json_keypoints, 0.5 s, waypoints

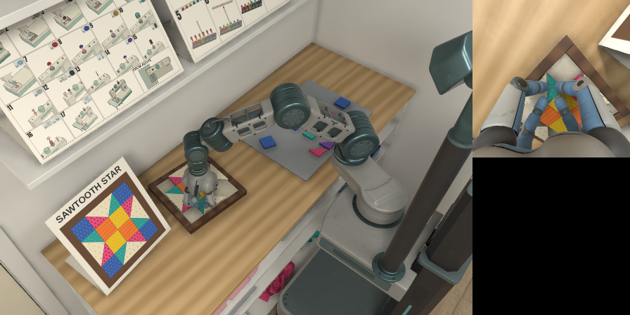R 527 305 52, 0 0 -100, 99 -15 0, 25, tips 0 -22 158, 22 0 158, 0 22 157, -22 0 157. Base. Camera -102 852 1229, 43 -49 -76, -76 -65 -1
{"arm": {"points": [527.0, 304.4, 171.9, 504.8, 307.9, 51.9, 549.0, 301.3, 51.9], "thumb": [0.0, -21.7, 157.5], "index": [22.0, 0.0, 157.6], "middle": [0.0, 22.1, 157.4], "ring": [-21.7, 0.0, 157.4]}, "base": [0.0, 0.0, 0.000]}

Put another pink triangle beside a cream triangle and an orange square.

{"arm": {"points": [500.2, 108.0, 188.5, 477.6, 119.9, 68.4, 522.8, 95.3, 68.6], "thumb": [0.0, -25.2, 157.5], "index": [25.3, 0.0, 157.5], "middle": [0.0, 25.5, 157.5], "ring": [-25.1, 0.0, 157.4]}}
